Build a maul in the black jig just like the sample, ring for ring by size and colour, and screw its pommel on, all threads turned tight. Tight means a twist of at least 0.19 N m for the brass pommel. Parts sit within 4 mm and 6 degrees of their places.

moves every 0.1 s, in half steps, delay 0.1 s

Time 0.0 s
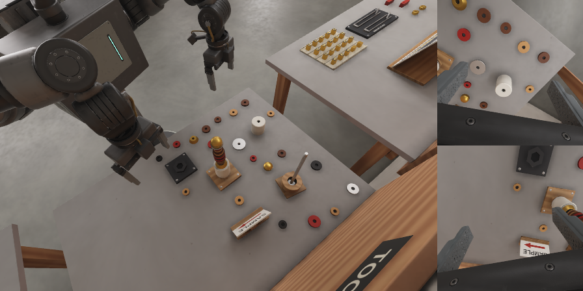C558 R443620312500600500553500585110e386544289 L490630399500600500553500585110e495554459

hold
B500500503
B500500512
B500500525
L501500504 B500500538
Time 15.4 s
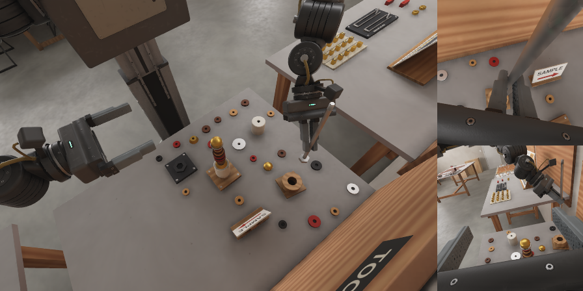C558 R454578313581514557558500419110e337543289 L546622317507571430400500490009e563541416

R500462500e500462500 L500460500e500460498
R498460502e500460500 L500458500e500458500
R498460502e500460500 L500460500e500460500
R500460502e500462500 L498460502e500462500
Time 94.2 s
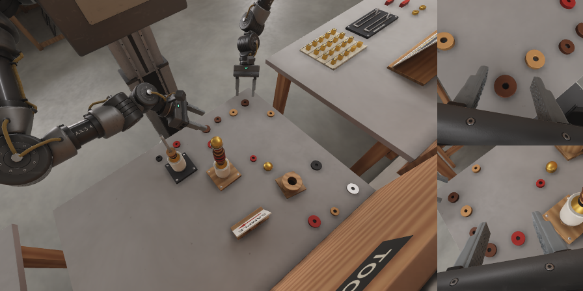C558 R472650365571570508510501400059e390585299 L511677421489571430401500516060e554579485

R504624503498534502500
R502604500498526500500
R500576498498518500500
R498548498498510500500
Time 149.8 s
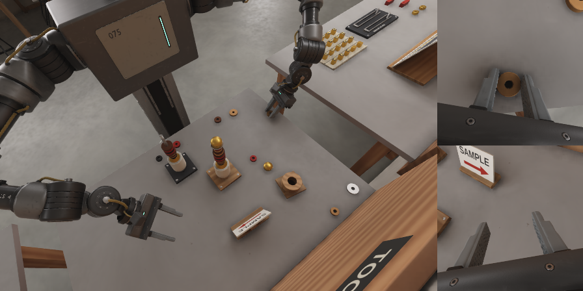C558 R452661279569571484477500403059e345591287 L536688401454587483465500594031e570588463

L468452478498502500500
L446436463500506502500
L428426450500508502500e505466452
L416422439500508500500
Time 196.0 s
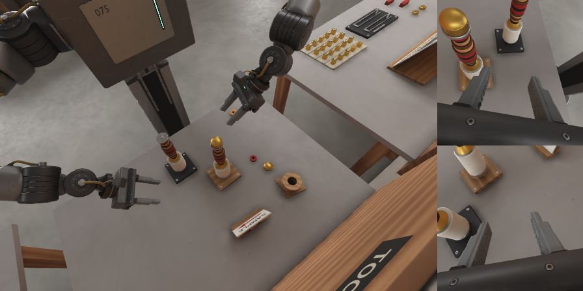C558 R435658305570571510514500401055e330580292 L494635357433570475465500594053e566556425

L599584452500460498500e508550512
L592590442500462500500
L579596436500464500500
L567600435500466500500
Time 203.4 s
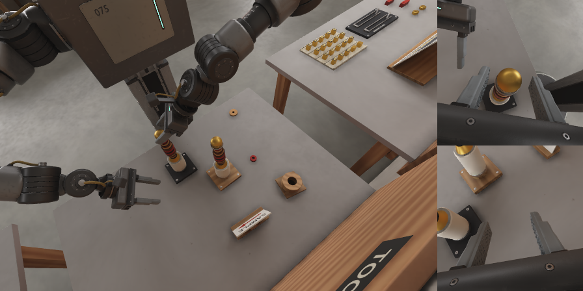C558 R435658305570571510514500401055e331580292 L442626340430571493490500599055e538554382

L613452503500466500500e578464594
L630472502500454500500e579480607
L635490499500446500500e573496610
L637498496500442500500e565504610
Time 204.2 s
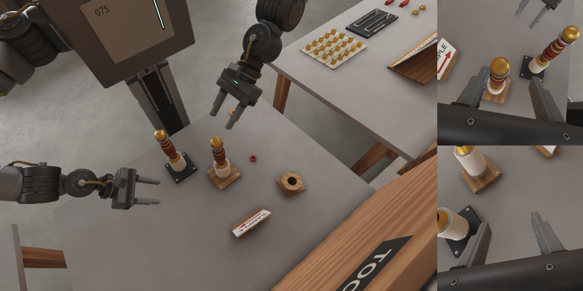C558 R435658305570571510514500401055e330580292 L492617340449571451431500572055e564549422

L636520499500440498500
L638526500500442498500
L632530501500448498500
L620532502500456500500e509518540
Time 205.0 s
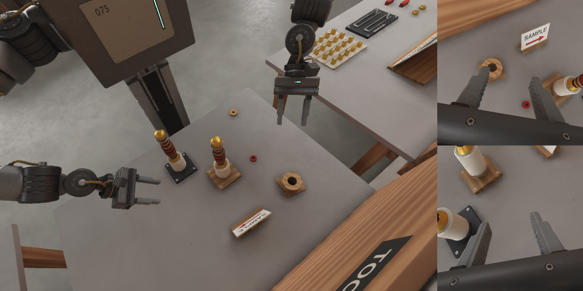C558 R435658305570571510514500401055e330580292 L540628341491571430401500513055e570557443

hold
hold
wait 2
R500498500 L500498500
R500488500e500490500 L500488500e500490500
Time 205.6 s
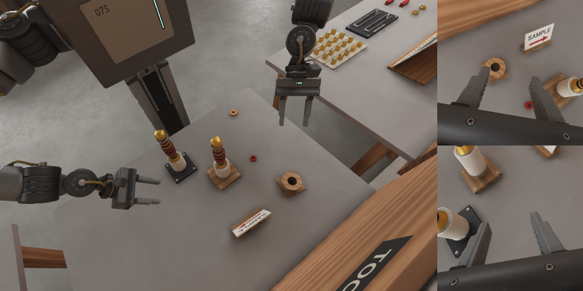C558 R435658305570571510514500401055e331580292 L541628341492571430401500512055e570557444

R500476500e500476500 L500476500e500476500
R500464500e500464500 L500464500e500464498
R500456502e500456500 L500456502e500456500
R500446502e498450500 L500446500e500450500
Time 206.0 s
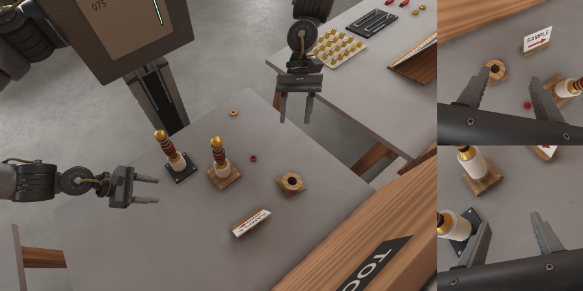C558 R435653305570571510514500401055e330576292 L541624341492571430401500512055e570553444

R500444500e498450500 L500444500e500448502
R500452500e498454500 L498452500e500454500
R500456500e500456500 L498458502e500458500
R500458500e500456500 L500458500e500456500
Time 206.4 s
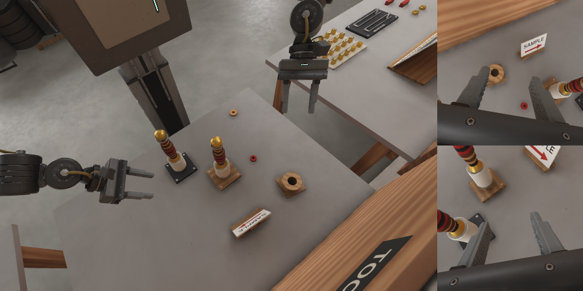C558 R435642305570571510514500401055e330566292 L541613341492571430401500512055e570542444

R500458500e500456500 L500456500e500456500
R500456502e500456500 L500456500e500456500
R500456502e498456500 L500456500e500456500
R498460500e500460500 L500460500e500460500
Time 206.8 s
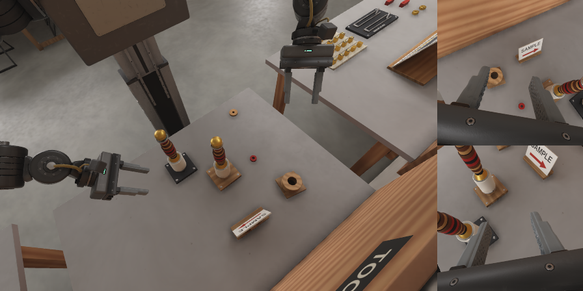C558 R436633305570571510514500401055e330556292 L541603341492571430401500512055e570533444

R500464500e500462500 L500464500e500464500
R500460500e500460500 L500460500e500460500
R500456500e500458500 L500456500e500458500
R500460500e500460500 L500462502e500460500
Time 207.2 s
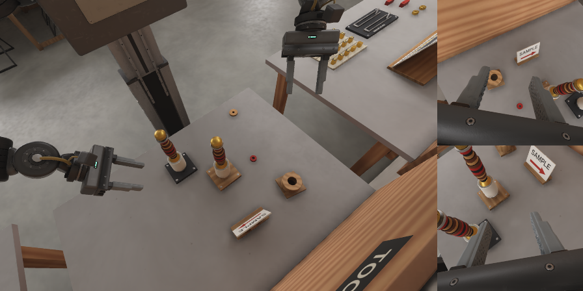C558 R435625305570571510514500401055e330548292 L541595341492571430401500512055e570525444

R500460500e500460500 L500460502e500460500
R500460500e500460500 L500460500e500460500
R500466500e500464500 L500466500e500464498
R500476500e502470500 L500476500e500470498
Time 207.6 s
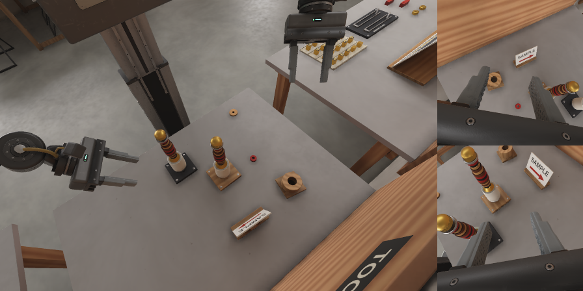C558 R435616305570571510514500401055e330539292 L541586341492571430401500512055e570516444

R500488500e502484500 L500488500
R500498500500502500500e498494500
R500500500
hold
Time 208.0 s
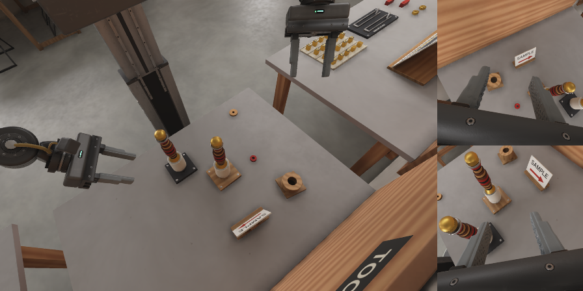C558 R435613305570571510514500401055e330536292 L541584341492571430401500512055e570512443

hold
R504498513499496504500
R505498527498492512500
R509498547496486522500
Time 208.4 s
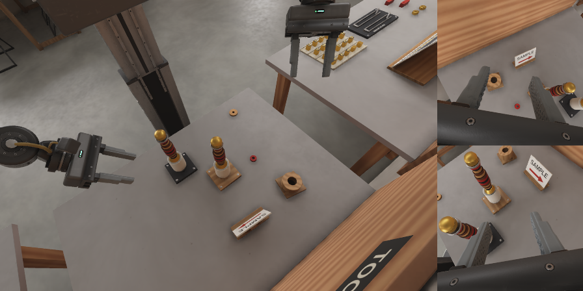C558 R435613306569572510514500401055e331535292 L541583341492571430401500512055e570512443

R513502561494482531500
R514504574490476543500
R511506580486470552500e685442460
R511508580481468555500
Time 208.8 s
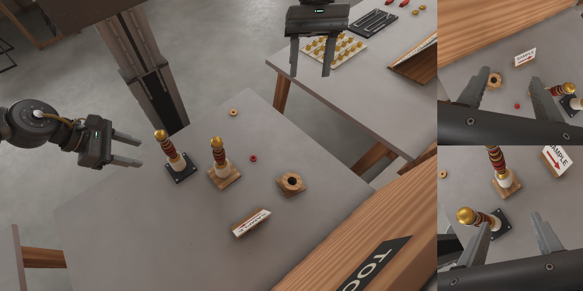C558 R437613318551585514527500404055e348531286 L541583341492571430401500512055e570512443

R510510577477468555500
R509512573477470548500
R508514563478474539500
R506516546485482528500
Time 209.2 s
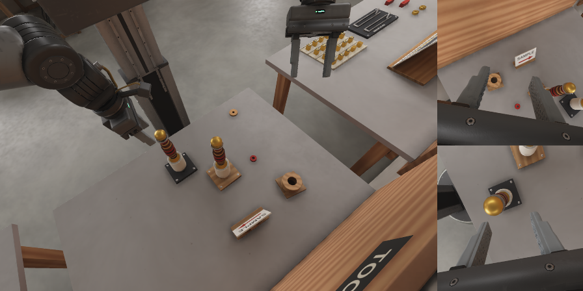C558 R440616334514599508548500412055e394520286 L541583341492571430401500512055e570512443

R501518529491490517500
R498512512495496507500
hold
hold
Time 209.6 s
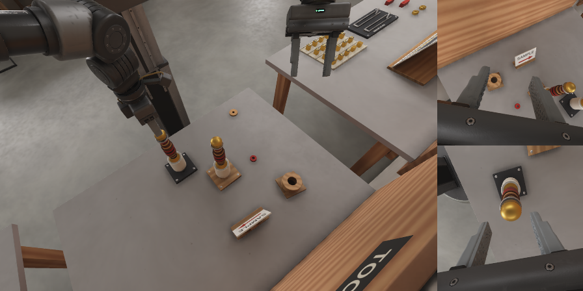C558 R441619341500600500555500417055e414520294 L541583341492571430401500512055e570512443

R500500500
R500500500500492500500
R500500500502458500500
R500502500502422500500e500494500
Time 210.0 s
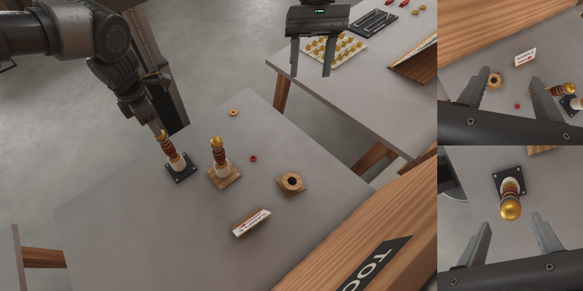C558 R440619340500600499557499418055e414520294 L541583341492571430401500512055e570512443

R502510500500404500500
R504520501500400500500
R504536501500398500500
R502546500500400500500e507530503
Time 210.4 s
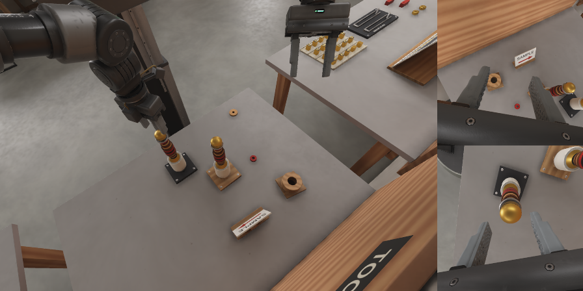C558 R441621340500600500595500468055e415521295 L541583341492571430401500512055e570512444

R500542500500398500500
R500528500500404498460
R500514502500438500460
R500502500500478500460
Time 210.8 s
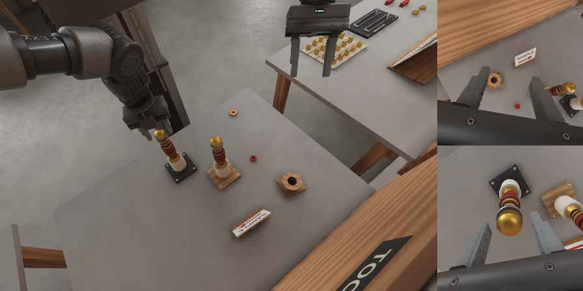C558 R441629341500600500593500538055e416526296 L541583341492571430401500512055e570512443

R500498500500496500460
R500500500500500500466
hold
hold
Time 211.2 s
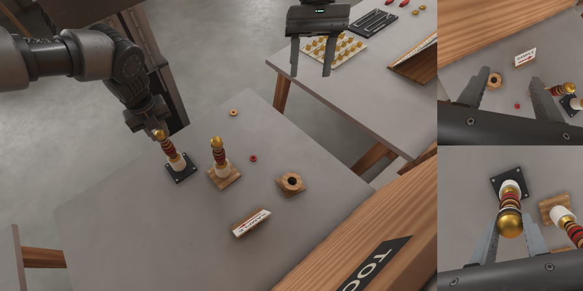C558 R441630340500600500588500547033e417527296 L541583341492571430401500512055e570512443

R500502500
R500504500500508500500
R500504500500548500500
R500504500500590500500
R500504500500612500500e494512497
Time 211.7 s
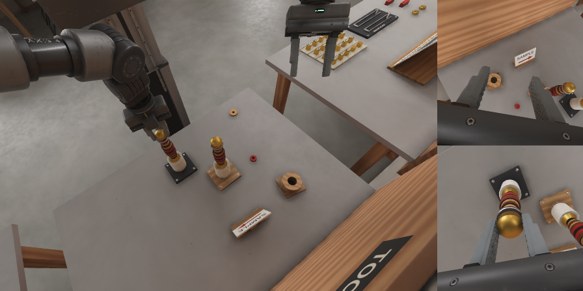C558 R441630341500600500594500535033e416527296 L541583341492571430401500512055e570512443

R498504500500616500500
R498504500500618500500
R500504500500620500500
R500504500500620500500e494514499
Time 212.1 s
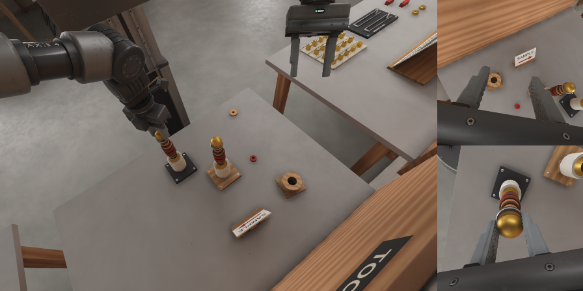C558 R441630340500600500590500456033e415529295 L541583341492571430401500512055e570512444

R500504500500618500500
R500504500500618500500
R498504500500618500500e493512497
R498504500500618500500
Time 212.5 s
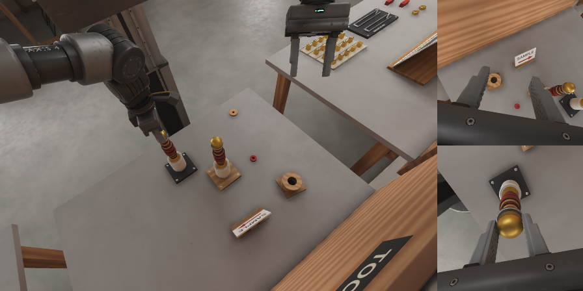C558 R441630340500600500527500404033e414532295 L541583341492571430401500512055e570512443

R500504500500618500500
R500504500500620500500
R500504500502618500500e496510501
R500504500502618500500
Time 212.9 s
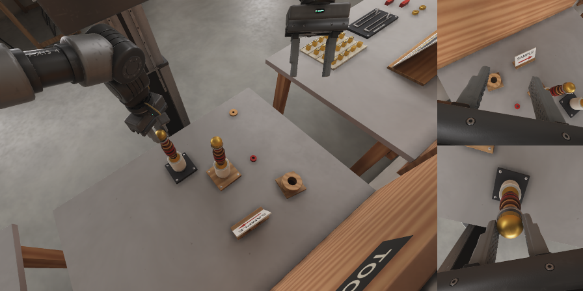C558 R441630340500600500446500416033e412534294 L541583341492571430401500512055e570512443

R500504502500618500500
R500504502500618500500
R500504502500618500500e500498498
R500504500502618500500e504488501
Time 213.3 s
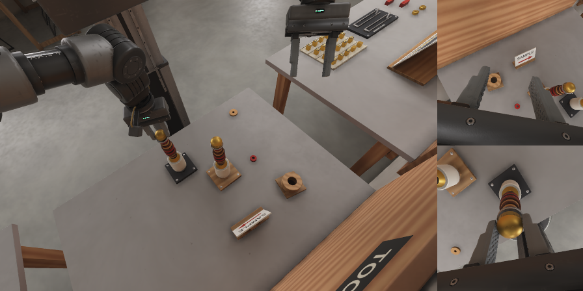C558 R441630340500600500401500485033e412536294 L541583341492571430401500512055e570512443

R500504500500620500500
R498504500500618500500e496506499
R498504500500618500500
R498504500500618500500
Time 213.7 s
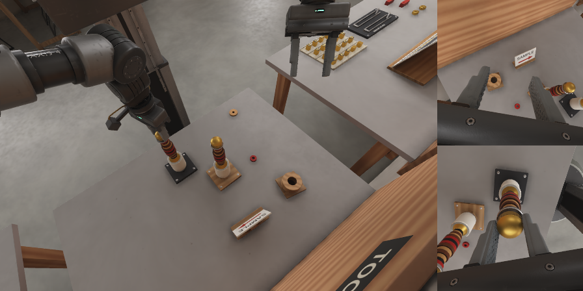C558 R441630341500600500423500564033e412535294 L541583341492571430401500512055e570512443

R500504500500620500500e498506500
R500504500500618500500e508488501
R500504500500610500511
R500504500500570500500
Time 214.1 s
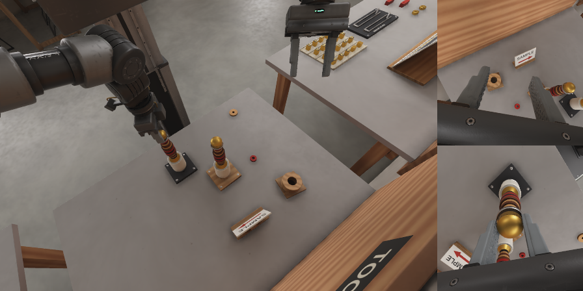C558 R441630340500600500497500600033e412535294 L541583341492571430401500512055e570512443

R498504500500528500500
R498500500
R498500502500492500500
R500498502500452500500e504492501
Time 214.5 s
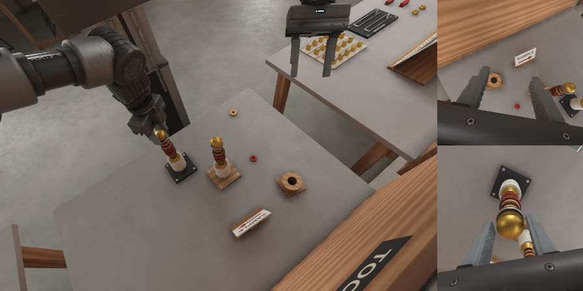C558 R441631340500600500528500596044e412536294 L541583341492571430401500512055e570512444

R500500500500408500500
R500500498500386500500e506486501
R500500500500382500500
R500498500500382500500
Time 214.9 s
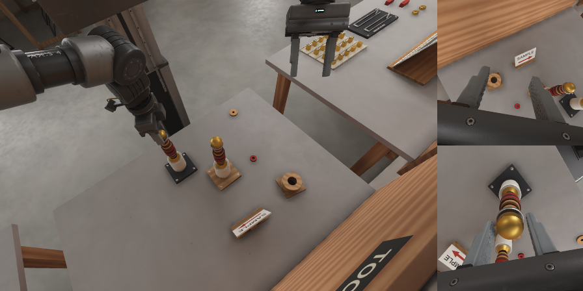C558 R441631340500600500474500596044e413534294 L541583341492571430401500512055e570512443

R498498500500380500500e506486501
R500498500500382500500
R500500502500382500500e508486501
R500500502502380500500
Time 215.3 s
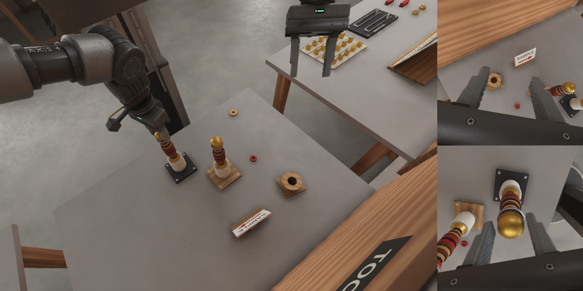C558 R441630340500600500410500544044e414531295 L541583341492571430401500512055e570512443

R500500500502382500500
R500500498500382498500e506488503
R500500500500380498500
R500498500500380498500
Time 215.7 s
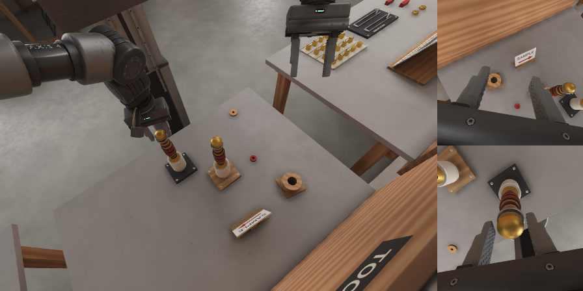C558 R441630340500600500408500460044e415529295 L541583341492571430401500512055e570512443

R500498500500380500500e508484501
R500500500500380500500
R500500500500380500500
R500500502500382498500e506488503
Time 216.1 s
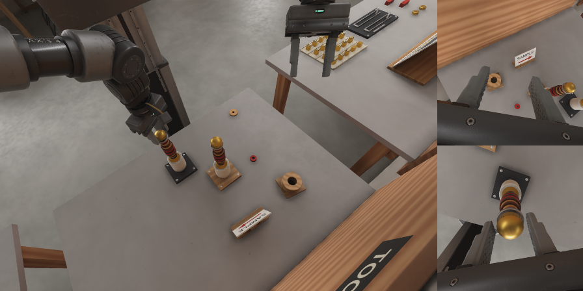C558 R441630340500600500471500404044e417526296 L541583341492571430401500512055e570512444

R500498500500382498500
R500498500500380500500
R498500500500382500500
R500500500500380500500e498502498
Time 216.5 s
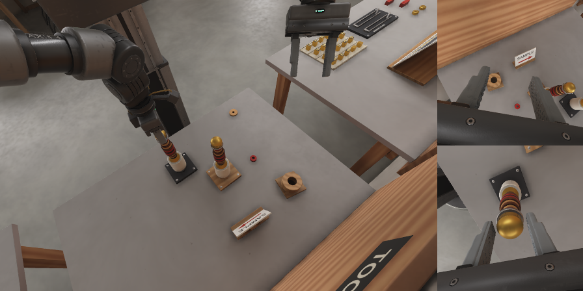C558 R441630341500600500553500415044e419524297 L541583341492571430401500512055e570512444

R500500500500382500500
R500500500500382500500
R498498500500390500460
R498498500500428500460
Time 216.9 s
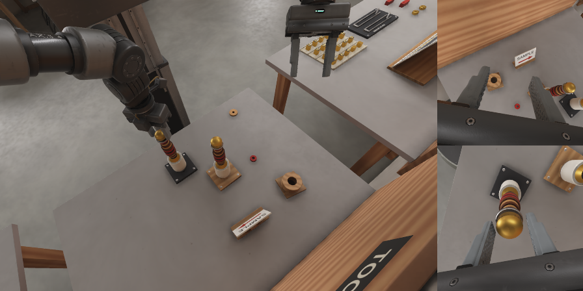C558 R441630340500600500599500485044e419524297 L541583341492571430401500512055e570512444

R500500500500472500460
R500500500500496500466
hold
hold
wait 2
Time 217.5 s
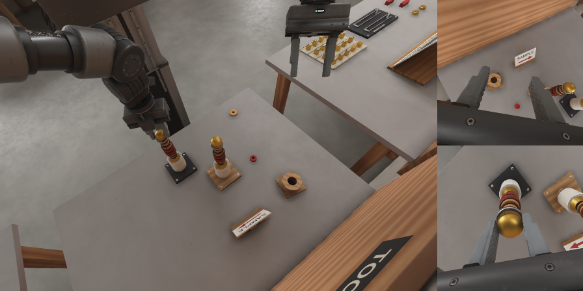C558 R441630340500600500599500517033e419523297 L541583341492571430401500512055e570512444

R500500500500548500500
R500502500500596500500
R500502500500616500500
R500502500500616500500
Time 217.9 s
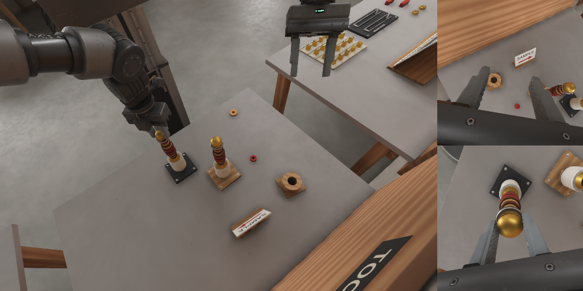C558 R441630340500600500596500473033e418524297 L541583341492571430401500512055e570512444

R500502500500618500500e494510497
R500502500500620500500
R500502500500618500500
R500502500500618500500
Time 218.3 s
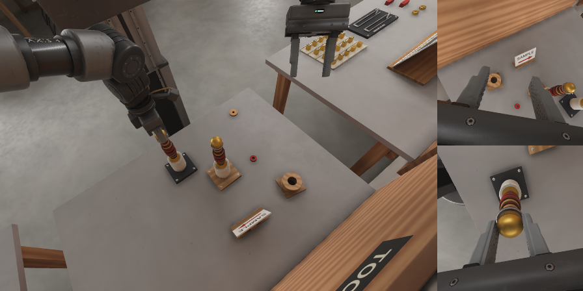C558 R441630340500600500543500410033e417527296 L541583341492571430401500512055e570512444

R500502500500620500500
R500502500500620500500e494512499
R500502500500620500500
R500502500500618500500
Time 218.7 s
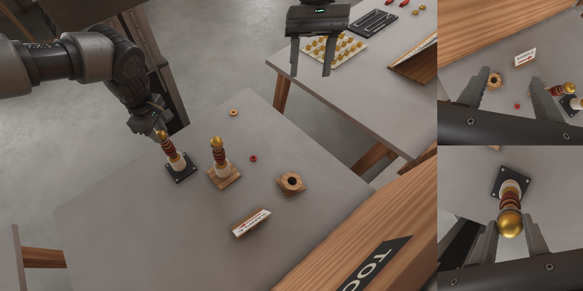C558 R441630340500600500459500409033e415529295 L541583341492571430401500512055e570512444

R500502500500618500500e494512499
R500502500500620500500
R500502500500620500500
R498502500500618500500e493510497
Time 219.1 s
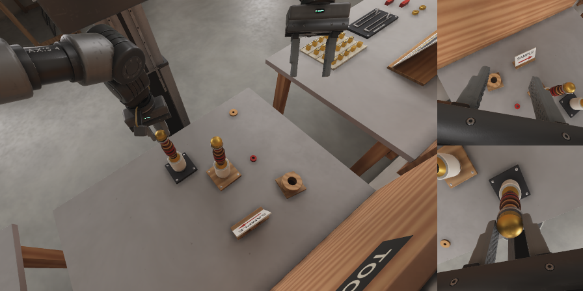C558 R441630340500600500404500471033e414532295 L541583341492571430401500512055e570512443

R500502500500620500500
R500502500500620500500
R500502500500618500500
R500502500500618500500e494508497
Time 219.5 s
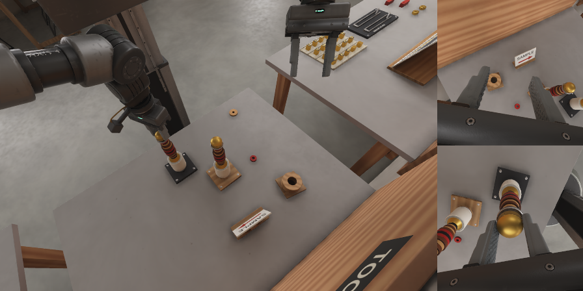C558 R441630341500600500415500553033e413534294 L541583341492571430401500512055e570512443

R500502500500620500500
R500502500500620500500
R500502500500620500500
R498502500500610500511e494510499
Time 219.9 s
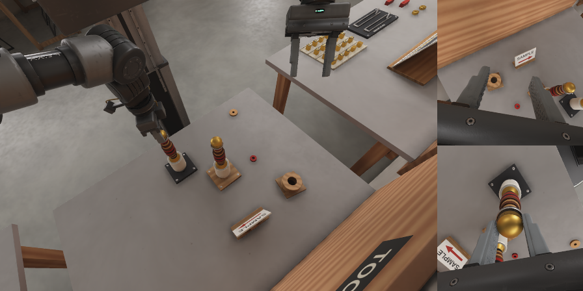C558 R441630341500600500485500599033e412536294 L541583341492571430401500512055e570512444

R498502500500572500500
hold
R500500500
R500498500500492500500
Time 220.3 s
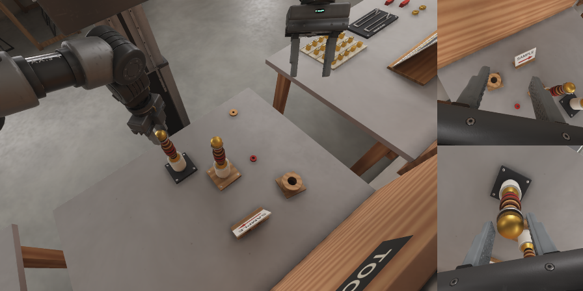C558 R441630340500600500528500596044e411538294 L541583341492571430401500512055e570512444

R500498500500452500500
R500500500500408500500
R500500500500386500500e508486501
R500500500500382500500
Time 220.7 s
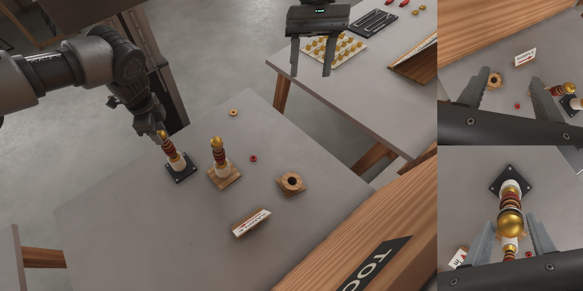C558 R441630340500600500485500599044e411537294 L541583341492571430401500512055e570512443

R500500500500380500500
R500500502502380500500
R500500500502382500500e504484499
R498500500500382498500
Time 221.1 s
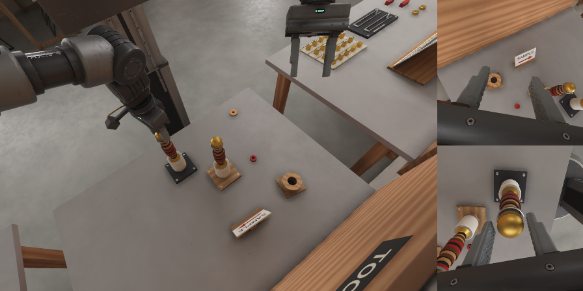C558 R441630341500600500415499552044e412535294 L541583341492571430401500512055e570512443

R500500500500382498500
R498500500500382500500
R500498500500382500500e509486504
R500498500500382498500
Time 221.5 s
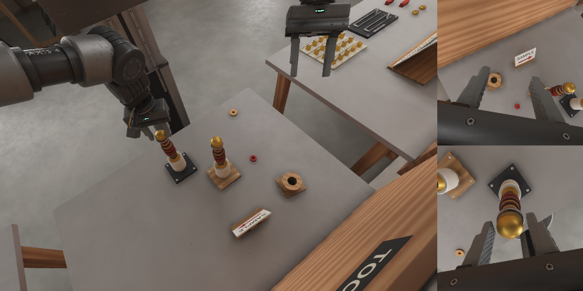C558 R441630340500600500405500470044e413533294 L541583341492571430401500512055e570512443

R500500500500380498500
R500502500500380500500
R500500500500382500500e511488506
R500498500500382500500
